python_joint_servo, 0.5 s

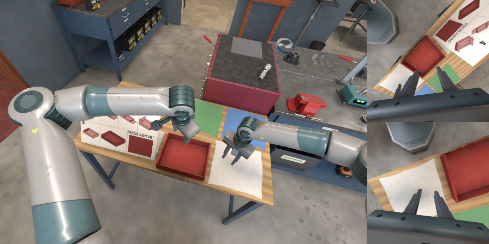R joints 100 8 -118 85 -77 64 -83, 630 9 902, 1 0 -100, 44 90 0, 42. L joints 105 52 -92 123 88 -88 37, 564 248 1087, 27 0 -96, 54 83 15, 57. Torso joints 725. Base. Camera 181 174 1650, 62 12 -78, 29 -95 8
right.servo_j([1.748, 0.146, -2.064, 1.487, -1.347, 1.122, -1.441])
right.gripper.move(0.042)
left.servo_j([1.833, 0.900, -1.613, 2.146, 1.535, -1.533, 0.650])
left.gripper.move(0.057)
torso.move(0.725)
base.move(0.000, 0.000, 0.000)

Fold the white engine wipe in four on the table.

right.servo_j([1.763, 0.257, -2.137, 1.535, -1.350, 1.068, -1.137])
right.gripper.move(0.046)
left.servo_j([1.720, 0.695, -1.660, 1.943, 1.529, -1.478, 0.283])
left.gripper.move(0.054)
torso.move(0.727)
